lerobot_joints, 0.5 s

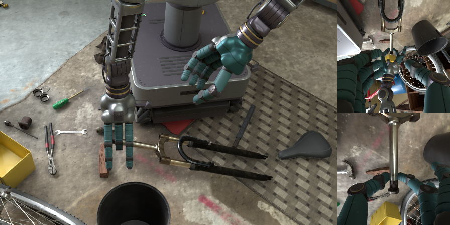R joints 14 100 -29 83 -23 -20 21, 518 -363 217, 18 -4 -98, 98 -9 19, 17, tips 0 -24 231, 37 124 232, 0 21 235, -37 125 232. L joints 18 79 12 106 130 4 26, 537 -84 492, 4 -57 -82, 99 -10 12, 70, tips 0 50 232, 37 -48 235, 0 -48 235, -37 -47 234. Torso joints 17. Camera 1372 -420 1402, -62 18 -76, 20 98 7
{"right_j1.pos": 14.4, "right_j2.pos": 100.0, "right_j3.pos": -29.0, "right_j4.pos": 82.9, "right_j5.pos": -22.9, "right_j6.pos": -20.0, "right_j7.pos": 20.7, "right_grip.pos": 8, "right_thumb_x.pos": 0.0, "right_thumb_y.pos": -24.4, "right_thumb_z.pos": 231.5, "right_index_x.pos": 36.8, "right_index_y.pos": 123.9, "right_index_z.pos": 231.8, "right_middle_x.pos": 0.0, "right_middle_y.pos": 20.6, "right_middle_z.pos": 234.5, "right_ring_x.pos": -36.8, "right_ring_y.pos": 124.8, "right_ring_z.pos": 232.2, "left_j1.pos": 18.2, "left_j2.pos": 79.0, "left_j3.pos": 12.3, "left_j4.pos": 105.6, "left_j5.pos": 130.0, "left_j6.pos": 4.0, "left_j7.pos": 25.8, "left_grip.pos": 35, "left_thumb_x.pos": 0.0, "left_thumb_y.pos": 50.3, "left_thumb_z.pos": 232.1, "left_index_x.pos": 36.8, "left_index_y.pos": -47.7, "left_index_z.pos": 234.8, "left_middle_x.pos": 0.0, "left_middle_y.pos": -47.9, "left_middle_z.pos": 234.7, "left_ring_x.pos": -36.8, "left_ring_y.pos": -47.4, "left_ring_z.pos": 234.5, "t1.pos": 16.5}

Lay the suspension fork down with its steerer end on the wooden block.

{"right_j1.pos": 22.8, "right_j2.pos": 109.0, "right_j3.pos": -28.7, "right_j4.pos": 67.1, "right_j5.pos": -25.9, "right_j6.pos": -18.6, "right_j7.pos": 21.7, "right_grip.pos": 1, "right_thumb_x.pos": 0.0, "right_thumb_y.pos": -6.5, "right_thumb_z.pos": 224.2, "right_index_x.pos": 36.9, "right_index_y.pos": 123.9, "right_index_z.pos": 231.7, "right_middle_x.pos": 0.0, "right_middle_y.pos": -9.0, "right_middle_z.pos": 220.7, "right_ring_x.pos": -36.9, "right_ring_y.pos": 124.7, "right_ring_z.pos": 232.2, "left_j1.pos": 20.9, "left_j2.pos": 78.1, "left_j3.pos": 14.4, "left_j4.pos": 106.3, "left_j5.pos": 128.8, "left_j6.pos": 1.4, "left_j7.pos": 25.3, "left_grip.pos": 35, "left_thumb_x.pos": 0.0, "left_thumb_y.pos": 50.5, "left_thumb_z.pos": 232.0, "left_index_x.pos": 36.9, "left_index_y.pos": -47.8, "left_index_z.pos": 234.7, "left_middle_x.pos": 0.0, "left_middle_y.pos": -47.9, "left_middle_z.pos": 234.7, "left_ring_x.pos": -36.9, "left_ring_y.pos": -47.5, "left_ring_z.pos": 234.4, "t1.pos": 16.2}
